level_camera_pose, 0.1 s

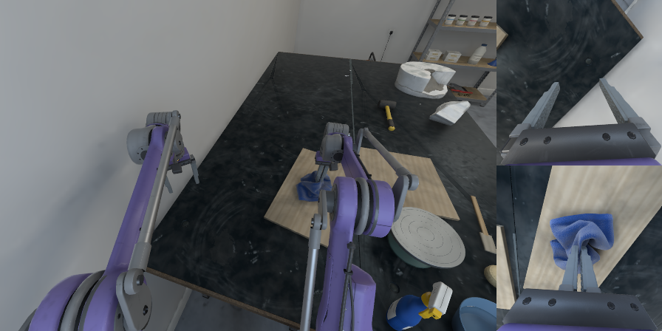R 303 674 606, 0 100 0, -99 0 17, 5. L -220 553 473, 0 100 0, -89 0 -46, 80. Camera 767, 0 70 71, 100 0 0
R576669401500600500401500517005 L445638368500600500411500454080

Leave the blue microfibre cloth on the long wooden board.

R576676401500600500401500517000
